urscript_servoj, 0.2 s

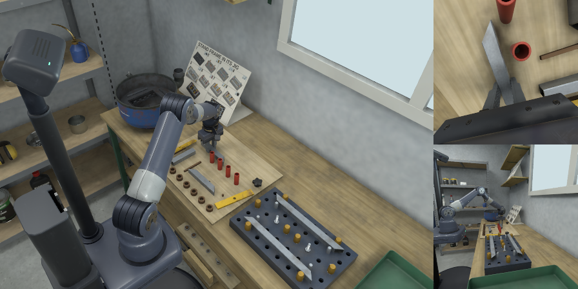R joints -28 63 58 0 59 -60, 574 274 30, 0 0 -100, -100 3 0, 24. Torso joints 463. Base. Camera -157 -660 1169, 46 56 -68, 78 -63 1
servoj([-0.4897, 1.0915, 1.0203, -0.0021, 1.0298, -1.0486])
rq_move(198)
set_torso([0.463])
set_base([0.000, 0.000, 0.0000])

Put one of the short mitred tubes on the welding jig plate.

servoj([-0.4896, 1.0799, 1.0198, -0.0018, 1.0425, -1.0489])
rq_move(255)
set_base([0.000, 0.000, 0.0001])
